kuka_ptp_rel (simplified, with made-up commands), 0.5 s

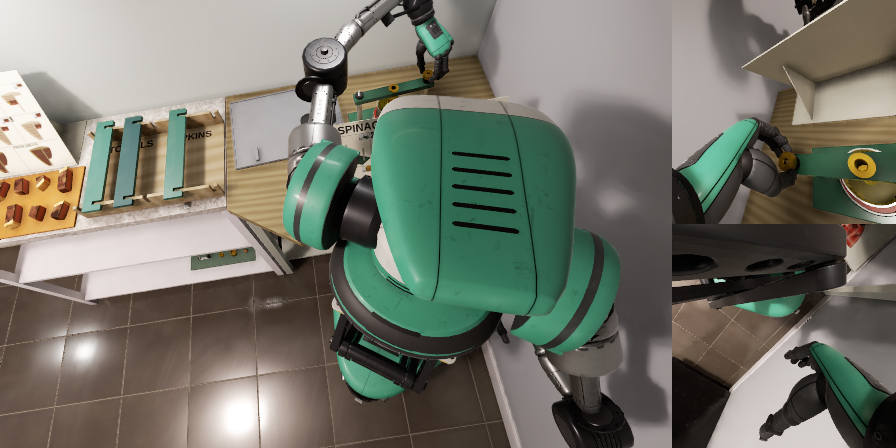R joints -39 37 -23 140 5 -112 3, 37 -255 785, -67 -59 -46, 40 23 -89, 96, tips 15 -12 123, 21 106 124, 4 106 125, -13 107 122, -28 104 102. L joints 98 29 -94 46 131 -93 -94, 572 168 1039, 0 -1 -100, 38 93 -1, 23, tips 15 -28 124, 23 -66 125, 6 -65 125, -10 -43 56, -22 -42 51. Torso joints 294. Base. Camera -212 14 1778, 33 24 -91, 43 -90 -8

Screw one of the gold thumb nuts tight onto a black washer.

R: PTP_REL {A1 0.09, A2 -0.01, A3 0.09, A4 -0.07, A5 0.13, A6 -0.02, A7 -0.10}
L: PTP_REL {A1 0.00, A2 -0.86, A3 0.10, A4 -1.33, A5 -0.12, A6 -1.01, A7 -0.79}
L: GRIP(29.5)
L: SET_thumb({thumb_x -1.7, thumb_y 11.0, thumb_z 2.4})
L: SET_index({index_x -0.6, index_y -6.9, index_z 1.3})
L: SET_middle({middle_x 0.2, middle_y -5.8, middle_z 1.1})
